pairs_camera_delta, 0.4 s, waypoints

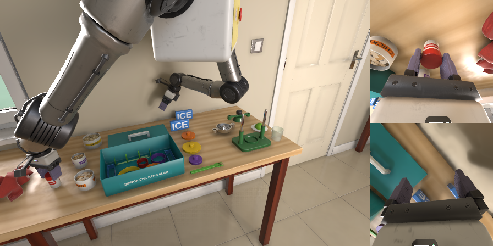R -114 -112 1157, -47 70 54, 24 -49 84, 94. L -521 200 772, 5 89 46, -96 -8 25, 43. Base. Camera 568, -5 -88 -46

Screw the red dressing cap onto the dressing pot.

R: position x=+0 y=+0 z=+0 | L: position x=+2 y=+5 z=+1 rotation rx=+2.5 ry=+44.9 rz=+23.6 grip=-9 | base forward=+0 left=+0 turn_left=+0.0
